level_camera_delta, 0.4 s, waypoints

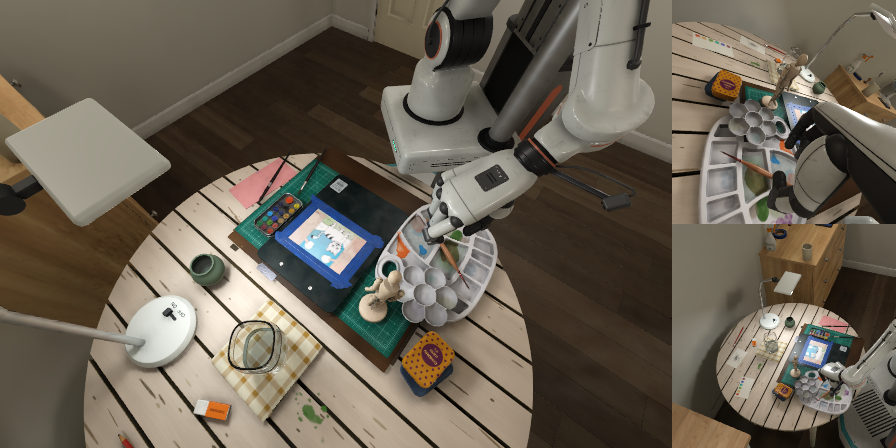R 242 508 264, 0 100 0, -96 0 -28, 26, tips 23 33 157, 23 100 159, 9 62 105, -14 57 94, -31 56 84. Camera 596, 0 86 50, 100 0 0

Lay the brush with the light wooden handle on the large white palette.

R488458510501500500535t499475518i499527519m500500500r500500500l501499501
